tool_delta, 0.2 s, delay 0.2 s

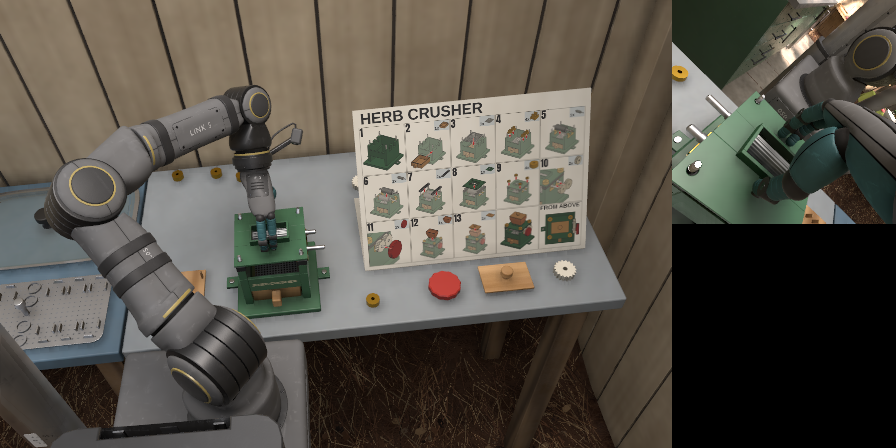R -156 816 713, -1 100 1, 9 1 -100, 52, tips 12 7 105, 18 71 105, 3 71 106. Base. Camera 956, -4 75 66, 100 5 0

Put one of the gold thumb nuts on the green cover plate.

R496495476500500496501t500500500i500500500m500500500 B500500500
